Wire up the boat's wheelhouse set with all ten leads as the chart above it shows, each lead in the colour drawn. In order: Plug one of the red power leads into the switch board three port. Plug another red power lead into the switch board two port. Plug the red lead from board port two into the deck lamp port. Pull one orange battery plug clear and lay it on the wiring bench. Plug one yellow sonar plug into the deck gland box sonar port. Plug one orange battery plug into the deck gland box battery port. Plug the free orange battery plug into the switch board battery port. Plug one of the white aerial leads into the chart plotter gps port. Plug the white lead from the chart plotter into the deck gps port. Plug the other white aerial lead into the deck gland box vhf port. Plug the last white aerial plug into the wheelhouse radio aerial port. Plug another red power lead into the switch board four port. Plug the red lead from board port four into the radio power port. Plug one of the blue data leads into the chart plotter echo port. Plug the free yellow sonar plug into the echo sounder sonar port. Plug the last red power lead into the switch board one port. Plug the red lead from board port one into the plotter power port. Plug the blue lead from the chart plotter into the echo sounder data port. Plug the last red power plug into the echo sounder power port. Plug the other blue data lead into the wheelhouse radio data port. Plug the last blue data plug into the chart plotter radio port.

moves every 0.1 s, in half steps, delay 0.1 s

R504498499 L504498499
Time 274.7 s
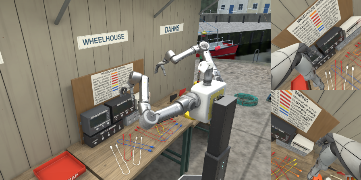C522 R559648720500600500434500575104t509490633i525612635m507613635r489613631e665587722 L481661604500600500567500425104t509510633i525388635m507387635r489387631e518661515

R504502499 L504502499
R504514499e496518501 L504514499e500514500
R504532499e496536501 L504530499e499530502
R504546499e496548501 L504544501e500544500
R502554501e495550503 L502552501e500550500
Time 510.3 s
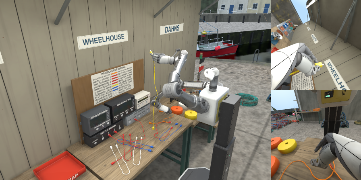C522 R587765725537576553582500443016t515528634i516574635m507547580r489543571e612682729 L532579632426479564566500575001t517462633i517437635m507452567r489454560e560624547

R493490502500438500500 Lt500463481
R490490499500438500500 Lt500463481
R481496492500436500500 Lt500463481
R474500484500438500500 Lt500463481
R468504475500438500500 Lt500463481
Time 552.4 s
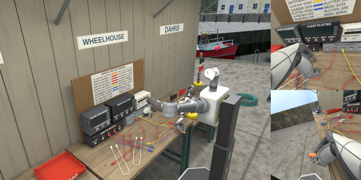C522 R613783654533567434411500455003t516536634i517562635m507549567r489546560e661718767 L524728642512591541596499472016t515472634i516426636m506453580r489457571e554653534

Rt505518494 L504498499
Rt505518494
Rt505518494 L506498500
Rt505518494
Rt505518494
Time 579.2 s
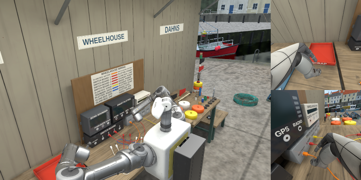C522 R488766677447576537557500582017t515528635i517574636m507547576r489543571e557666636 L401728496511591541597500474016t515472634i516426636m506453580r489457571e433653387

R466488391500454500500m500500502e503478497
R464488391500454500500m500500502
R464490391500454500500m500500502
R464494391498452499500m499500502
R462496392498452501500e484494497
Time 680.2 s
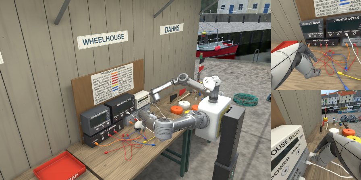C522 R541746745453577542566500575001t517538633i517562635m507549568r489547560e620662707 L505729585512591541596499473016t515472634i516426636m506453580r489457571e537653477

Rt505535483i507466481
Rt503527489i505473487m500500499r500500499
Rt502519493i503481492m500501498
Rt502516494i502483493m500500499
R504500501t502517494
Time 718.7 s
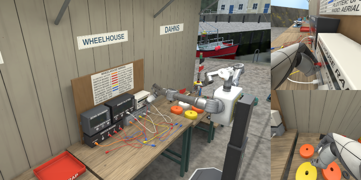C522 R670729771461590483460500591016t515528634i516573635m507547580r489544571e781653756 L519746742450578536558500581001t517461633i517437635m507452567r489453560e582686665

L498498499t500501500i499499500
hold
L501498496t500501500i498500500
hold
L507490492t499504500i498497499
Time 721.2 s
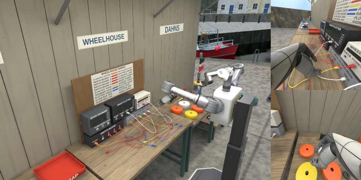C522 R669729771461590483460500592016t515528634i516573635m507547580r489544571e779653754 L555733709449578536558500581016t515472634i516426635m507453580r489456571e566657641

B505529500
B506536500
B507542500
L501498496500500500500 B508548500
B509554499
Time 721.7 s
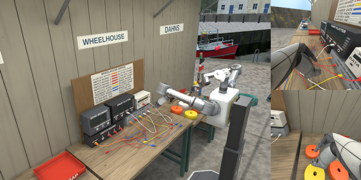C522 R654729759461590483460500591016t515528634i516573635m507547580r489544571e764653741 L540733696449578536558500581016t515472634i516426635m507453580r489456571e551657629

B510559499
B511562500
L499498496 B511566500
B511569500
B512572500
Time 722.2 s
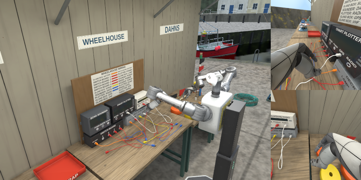C522 R629729738461590483460500592016t515528634i516573635m507547580r489544571e738653719 L515733676449578536558500581016t515472634i516426635m507453580r489456571e525657607

B513573500
B512573500
B512572500
B512571500
B512569500
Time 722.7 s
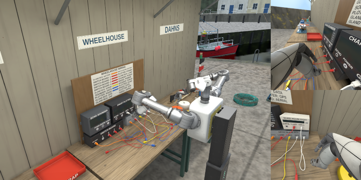C522 R599729713461590483460500592016t515528634i516573635m507547580r489544571e708653694 L485733651449578536558500581016t515472634i516426635m507453580r489456571e495657583

B511567500
B510563500
B510558500
B509553500
B508548500
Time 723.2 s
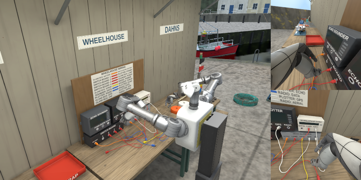C522 R573729691461591483460500592016t515528634i516573635m507547580r489544571e683653673 L459733629449578536558500581016t515472634i516426635m507453580r489456571e469657562

B507542500
B506535500
B505528500
B504521500
B502514500
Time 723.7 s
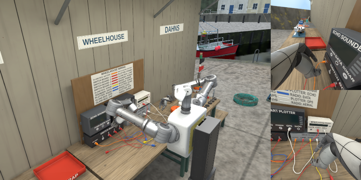C522 R558729678461591483460500592016t515528634i516573635m507547580r489544571e669653662 L443733617449578536558500581016t515472634i516426635m507453580r489456571e456657551

hold
hold
hold
hold
hold
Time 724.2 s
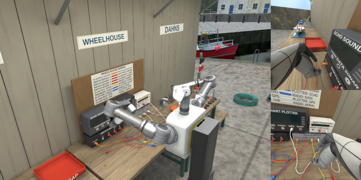C522 R557729677461590483460500592016t515528634i516573635m507547580r489544571e668653661 L442733615449578536558500581016t515472634i516426635m507453580r489456571e455657550

hold
hold
hold
hold
R485518487499484502500 L498496466499516498500
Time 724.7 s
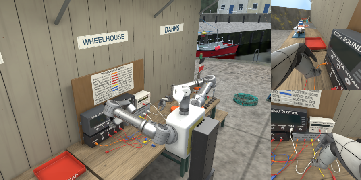C522 R556729677461590483460500592016t515528634i516573635m507547580r489544571e668653661 L442733615449578536558500581016t515472634i516426635m507453580r489456571e455657549

R466538475498468506500 L493492429495534494500
R447556463495454509500 L489490394494550494500
R438564456493446508500 L491490380492556493500
R444560464493452508500 L494490396492550493500
R457546476496466507500e367448537 L496492424493538496500
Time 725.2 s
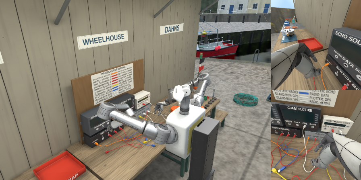C522 R545741669466588466430501572016t515528634i516573635m507547580r489544571e649649671 L441732594469582548584500554016t515472634i516426635m507453580r489456571e445648516

R469536484496472505500e363436523 L499494441493532496500
R472530483497470503500 L496494438493530496500
R458528473493462504500e378484517 L494492417493540496500
R443522462492450506500e356490512 L494488391490554497500
R432508454491442503500e343492502 L493488374488562498500
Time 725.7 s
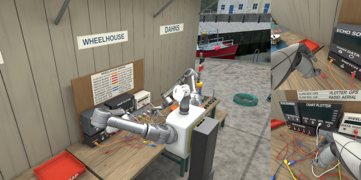C522 R535751664474584451411500546016t515528634i516573635m507547580r489544571e616640676 L441730576488586549597500522016t515472634i516426635m507453580r489456571e448644481

R431496454491440503500 L492488370488564498500
R439512460491446501500 L493490387490556499500
R451542468491456501500 L495490413494546500500
R461576478492466500500 L496492451496528501500
R469600484494474500500
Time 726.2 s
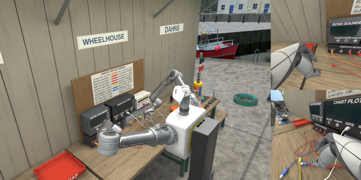C522 R520757652500579438400500500016t515528634i516573635m507547580r489544571e583648676 L440728547511590541597500474016t515472634i516426635m507453580r489456571e468651439

R476598489496482501500
R482580490498486501500
R492544491499492502500 L503498497
R500514494
hold
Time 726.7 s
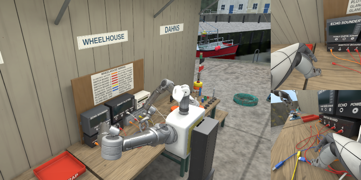C522 R515776650510576436401500485016t515528634i516573635m507547580r489544571e573665676 L439728547512591540596500472016t515472634i516426635m507453580r489456571e469652438

hold
hold
hold
L504498501
R502498501 L503498503
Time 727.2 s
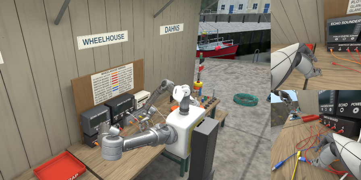C522 R515776650509577436401500485016t515528634i516573635m507547580r489544571e573665676 L439728546512591540596500472016t515472634i516426635m507453580r489456571e469652438

hold
hold
R508504480500498500500
R513508456t501503500i500497500
R516512434500496500500t501509498i501491498m500500499r500500499
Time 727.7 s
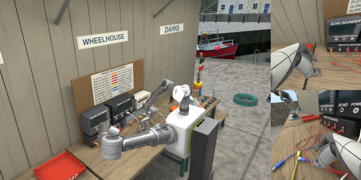C522 R515777648510577437401500485016t515528634i516573635m507547580r489544571e573665676 L439728547512591540596500472016t515472634i516426635m507453580r489456571e468651438

R518518428t500500501i500499500m500500501r500499500
R516528442t500499500i499500500r500499500
R511536464499498502500t500512497i501488497m500500499r500500499
R505536483t500501500i499500500m499500500r500501500
R502530494t500508498i501493498m500500499r500501499
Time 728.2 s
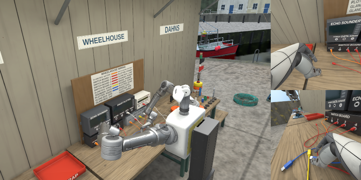C522 R518784633511577437402500482003t516536633i517564634m507547580r489543571e572671677 L439728547512591541596500472016t515472634i516426635m507453580r489456571e468651439

R501518504t499493502i499508502m500500501r500500501
R501508511i499505501
R501502517t500511497i501491497m500500499r500500499
R500500519t503529489i505473489m500500496r500500497
R500500513t504538481i507464481
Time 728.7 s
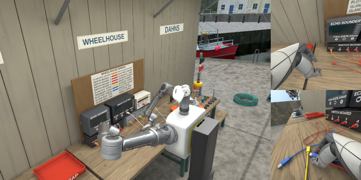C522 R518787635511577437402500482003t516537633i517564634m507547579r489544570e572674677 L439728547512591541596500472016t515472634i516426635m507453580r489456571e468651438

Rt503529487i505473487m500500496r500500497
Rt502525490i504477490m500500497r500500497
Rt502525490i504476490m500500497r500500497
Rt503527489i503474489m500500497r500501497
R502498501t503528488i501473487m500500497r500501497
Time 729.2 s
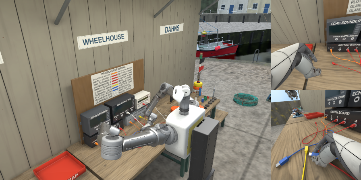C522 R518788636511577437402500482001t517538633i520563634m507547574r489544566e572674677 L439728547512591540596500472016t515472634i516426635m507453580r489456571e468651438

R501492502494500498500t503529487i505471486m500500497r500501497
R503486503487500496500t503530487i506470486m500500497r500501497
R503474503474500496500t503531486i505470485m500500497
R501464502462500495500t503532485i506469484m500501498r500501498
R501462502460500494500t504535483i507467482m500501498r500501499
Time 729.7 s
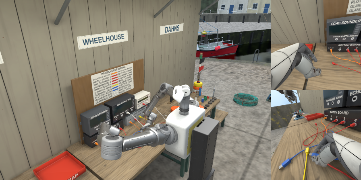C522 R518783636513567427402500483001t517538633i518563635m507547569r489545561e572676677 L439728547512591541596500472016t515472634i516426635m507453580r489456571e468651438

R501468502464500493500t505538481i507464479m500501499r500501499
R504480501478500495500t505538481
Rt505538481
R502498499498500499500t505538481
Rt505538481i508463480
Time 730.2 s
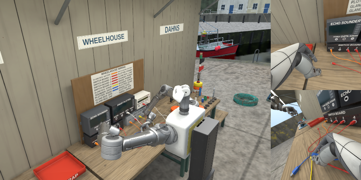C522 R518777636515551415402500482001t517539633i517563635m507548568r489546560e572679677 L439728547512591540596500472016t515472634i516426635m507453580r489456571e468651438

R502496499501502498500t505538481
R501484496508512488500t505538480i508463479
R501468496516526476500t505538481i508461479
R501452496518540468500t505538481e505398489
R506444495516552463500t505537481e515390486
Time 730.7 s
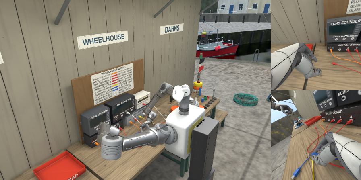C522 R517773636511555417401513496000t517540633i517564635m507548568r489546560e573665677 L439728547512591540596500472016t515472634i516426635m507453580r489456571e468651438

R506442495512558460500t505537481i508460478e529396486
R505442497508558461500t504537480i508459477e527404481
R503444497502560461500t504537480e518414474
R501444496498562466500t505537480
R497444497496562480500t505537480
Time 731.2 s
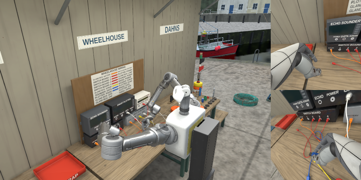C522 R517759635487560421424545546000t517541633i517565636m507548568r489546560e581641672 L439728547512591540596500472016t515472634i516426635m507453580r489456571e468652439

R487444496498562493500t505537480
R461442503506560502500t505537480e606562549 L506496502
R435438516513558506500t505537480e555568538
R408434520518558510500t505537480e481544513
R399436515520558508500t505537480e425518492
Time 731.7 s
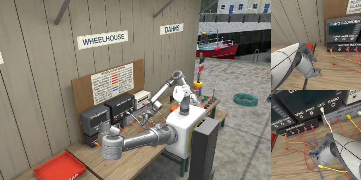C522 R507745636454563438457546578000t517541633i517565636m507548568r489546560e599648679 L440728547512591540596500472016t515472634i516426635m507453580r489456571e468651439

R407450509523560507500t505537480e389502474
R420466507524564503500t505537480
R433482507523566499500t505537480
R441492507523568494500t505537480
R443496508522570490500t505537480
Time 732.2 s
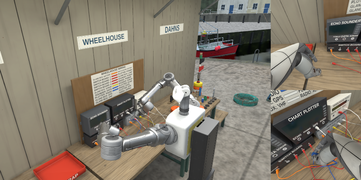C522 R483734643429570490512526596000t517541633i517565636m507548568r489546560e566650669 L439728547512591540596500472016t515472634i516426635m507453580r489456571e468651439

R441500507521568487500t505537480e362518405 L504498501500502500500
R438506510521562486500t505537480e374520399
R436514516519554485500t505537480
R437534527515536486500t505537480
R443554537510516486500t505537480
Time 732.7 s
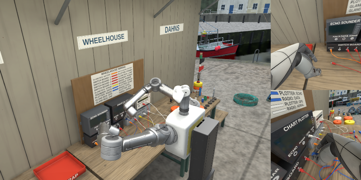C522 R469735647444575535560508579000t517541633i517565636m507548568r489546560e541654650 L439728547512591540596500472016t515472634i516426635m507453580r489456571e468651439

R455552538t505537480
R470534530t505537480
R485516516t505537480
R496504505500498500500t505537480
Rt505537480
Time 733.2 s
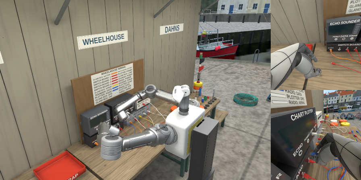C522 R458746655452576543566500575000t517541633i517565636m507548568r489546560e532666643 L439728547512591540596500471016t515472634i516426635m507453580r489456571e468651438

Rt505537480 L502498499
Rt505537480
Rt505537480
R504498499t505537480
Rt505537480
Rt505537480
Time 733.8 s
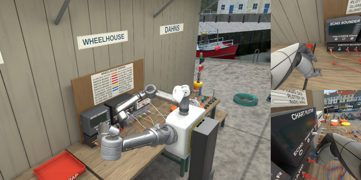C522 R458746655452577542566500575000t517541633i517565636m507548568r489546560e532666643 L439728547512591540596500471016t515472634i516426635m507453580r489456571e468651438

Rt505537480
Rt505537480
Rt505537480
R499498502t505537480
R494498506501502498500t505537480
R486498512500504494500t505537480
R481496515499504491500t505537480
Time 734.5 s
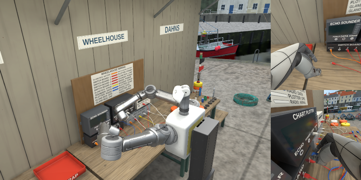C522 R456746656454578543567498574000t517541633i517565636m507548568r489546560e531667642 L439728547512591540596500471016t515472634i516426635m507453580r489456571e468651438

R478496518499504491500t505537480
R478496518500504492500t505537480
R483496516500502494500t505537480
R490496512t505537480
R495496509t505537480
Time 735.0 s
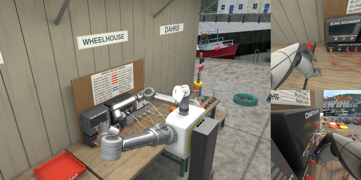C522 R451746661461581543569494572000t517541633i517565636m507548568r489546560e528671637 L439728547512591540596500471016t515472634i516426635m507453580r489456571e468651438

R496498507t505537480
R496498507t505537480
R496498505t505537480
R496500505t505537480
Rt505537480
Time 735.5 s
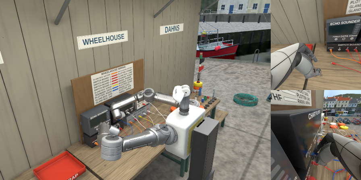C522 R449745662461581543569495572000t517541633i517565636m507548568r489546560e527672636 L439728547512591540596500471016t515472634i516426635m507453580r489456571e468651438

Rt505537480
Rt505537480
Rt505537480
R498500506t505537480
R495502509t504537480
R493502510t504537480
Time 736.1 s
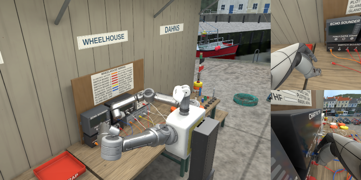C522 R449745662461581543569494572000t517541633i517565636m507548568r489546560e527672636 L439728547512591540596500471016t515472634i516426635m507453580r489456571e468651439

R490504514t504537480
R490502514t504537480
R490502514t504537481
R489502515t505537481
R489502515t505537481
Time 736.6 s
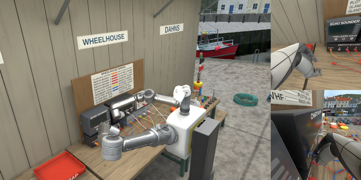C522 R448745663461581543569494572000t517541633i517565636m507548568r489546560e526674635 L440728546512591540596500471016t515472634i516426635m507453580r489456571e468651439

R489502515t505537481
R490502514t505537480
Rt505537480
Rt505537480
Rt505537480
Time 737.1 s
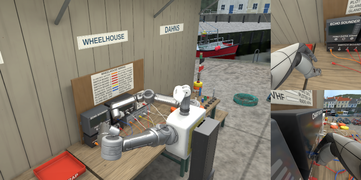C522 R447745664461581543569494572000t517541633i517565636m507548568r489546560e526674635 L439728547512591540596500471016t515472634i516426635m507453580r489456571e468651439

R496500507t503527488i506470486
R499498504t501508497i502491497
R502498499t500500499i500501500
Rt500499500
Ri499500500
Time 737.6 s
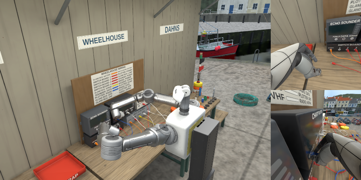C522 R447746664461581543569494572002t517540633i517568636m507548568r489546560e526673635 L439728547512591540596500472016t515472634i516426635m507453580r489456571e468651439

R505496497t500499500
R507498496499500502500t500497500i500502499
R515500492501498504500t499493500i500503499m500500502r500499504
R522502488501498509500t499494501m500499508r500497507
R527502485501496509500t499495501i500501500m500500506r500498508
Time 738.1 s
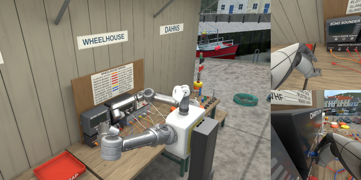C522 R449746662458579543568496573009t516534633i516571635m507548570r489545564e528671638 L439728547512591540596500471016t515472634i516426635m507453580r489456571e468651438

R527502485501496509500t500500501i500498500m499499510r500498508
R525500487500496508500t500503500i500496500
R519500491500498506500t500504500i500496500
R512500495t500504500i500496500
Ri500495500
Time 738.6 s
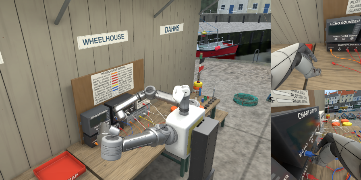C522 R454746659451576543566500575005t516536634i517568635m506547580r489543571e531668642 L439728547512591540596500471016t515472634i516426635m507453580r489456571e468651438

Rt500503500i500495500
Rt501503500i501495500
Rt501503500i501495500
Rt501503500i501495500
Rt500503500i500495500
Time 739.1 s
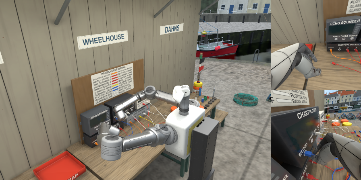C522 R454746659452576543566500575000t517540634i518561636m506547580r489543571e531668642 L439728547512591540596500471016t515472634i516426635m507453580r489456571e468651438

Rt500502500
R499498504t501510497i502489496m500500499r500501498
R496500507t502518493i504481492m500500496r500500497
R491500510t502523491i504477490r500500497
R488500513t503525490i504474488m500500496r500500497
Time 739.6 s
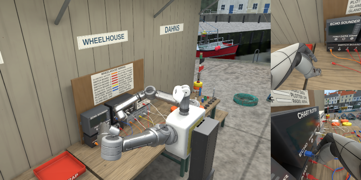C522 R454747659452577543566500575000t517542634i521559636m506547577r489543569e531669641 L440728547512591540596500471016t515472634i516426635m507453580r489456571e468651438

R485500514t503527489i502472486m501500497r500500497
R485502516t503528488i504471486m501500497r500500497
Rt503528488m500500497r500500497
Rt503527488m500500497r500501497
Rt503527488m500500497r500501497
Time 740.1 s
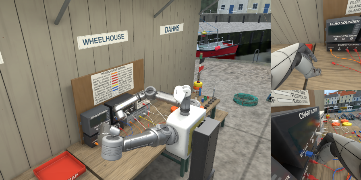C522 R453746660452577543566500575000t517543634i517559636m507547572r489544564e530670641 L440728546512591540596500471016t515472634i516426635m507453580r489456571e468651439

Rt503527488m500500497r500501497
R490502512t503526488i506471486
R496500507t501516493i503482492m500500501r500500501
R502498501t499498499i500501498m500500505r500499506
Rt498487500i499513499
Rt498485501i499514500m500498505r500499506
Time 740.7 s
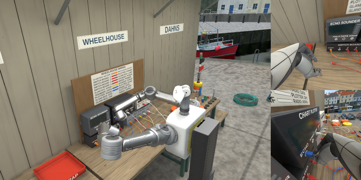C522 R453746660452577543566500575000t517541633i517561635m507547573r489544565e530669641 L439728547512591540596500472016t515472634i516426635m507453580r489456571e468651439

Rt498484501i499515500m500498504r500500505
R507492496t499494500i499506500m500499504
R511484493t500499500i500501500
R516474488t500502500i500498500
R525464480m500501501
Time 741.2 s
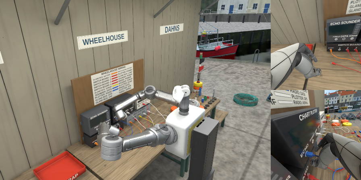C522 R453744659452576543566500575017t515527634i516575635m507545579r489544571e531668641 L439728547512591540596500472016t515472634i516426635m507453580r489456571e468651438

R538458472
R555454456
R567458445m499501501
R566474443
R556490452
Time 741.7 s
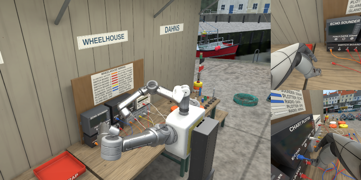C522 R467734647451576543566500575016t515528634i516574635m507546580r489544571e536655644 L439728547512591540596500471016t515472634i516426635m507453580r489456571e468651438

R533498473
hold
hold
hold
B500501500
